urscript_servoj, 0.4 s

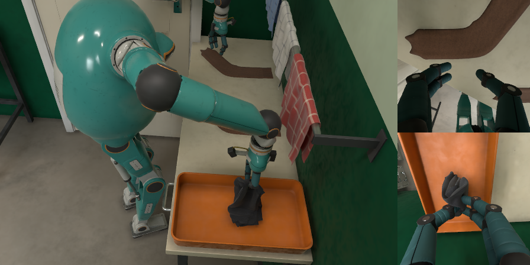R joints 55 126 -78 113 -69 57 113, 241 -567 943, 0 0 -100, 44 90 0, 0, tips 0 -14 145, 12 3 146, -12 1 147. L joints 81 54 -74 96 -94 82 -25, 480 171 891, 0 -1 -100, 10 -99 1, 45, tips 0 32 146, 12 -31 147, -12 -31 147. Torso joints 481. Base. Camera -163 -1037 1760, 30 62 -72, 92 -39 4
servoj([0.9638, 2.1969, -1.3676, 1.9704, -1.1993, 1.0001, 1.9710]) # right
rq_move(255) # right
set_thumb([0.000, -0.014, 0.145]) # right
set_index([0.012, 0.003, 0.146]) # right
set_middle([-0.012, 0.001, 0.147]) # right
servoj([1.4183, 0.9417, -1.2946, 1.6761, -1.6423, 1.4258, -0.4357]) # left
rq_move(164) # left
set_thumb([0.000, 0.032, 0.146]) # left
set_index([0.012, -0.031, 0.147]) # left
set_middle([-0.012, -0.031, 0.147]) # left
set_torso([0.481])
set_base([0.000, 0.000, 0.0000])

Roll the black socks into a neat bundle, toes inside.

servoj([0.9346, 2.1198, -1.3376, 2.0241, -1.2818, 0.9691, 2.1172]) # right
set_thumb([0.000, 0.008, 0.134]) # right
set_index([0.012, -0.013, 0.138]) # right
set_middle([-0.012, -0.017, 0.137]) # right
rq_move(163) # left
set_thumb([0.000, 0.032, 0.145]) # left
